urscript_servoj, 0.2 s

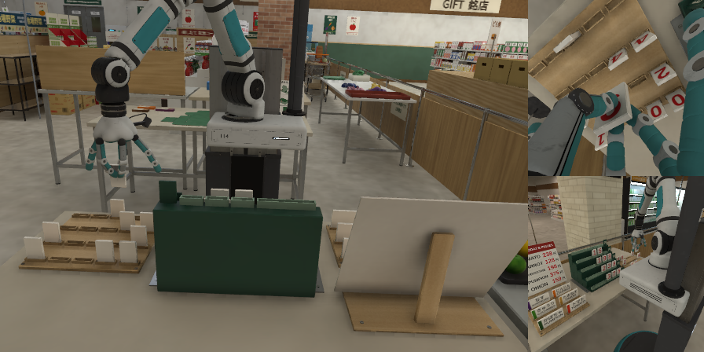R joints 39 20 114 0 46 -39, 427 -301 183, 0 -1 -100, 100 1 0, 6, tips 0 -10 146, 94 -31 143, 6 9 146, -7 9 146, -90 -29 145. Torso joints 714. Base. Camera 1388 75 531, -94 1 -34, -1 100 4
servoj([0.6847, 0.3483, 1.9959, -0.0071, 0.7948, -0.6863])
rq_move(246)
set_thumb([0.000, -0.010, 0.146])
set_index([0.094, -0.031, 0.143])
set_middle([0.006, 0.009, 0.146])
set_ring([-0.007, 0.009, 0.146])
set_little([-0.090, -0.029, 0.145])
set_torso([0.714])
set_base([0.000, 0.000, 0.0000])

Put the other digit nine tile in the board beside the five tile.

servoj([0.5786, 0.3020, 1.9979, 0.0022, 0.8420, -0.5874])
rq_move(255)
set_thumb([0.000, -0.001, 0.140])
set_index([0.092, -0.030, 0.145])
set_middle([0.001, 0.002, 0.141])
set_ring([-0.001, 0.001, 0.141])
set_little([-0.089, -0.029, 0.145])
set_base([0.000, 0.000, 0.0001])
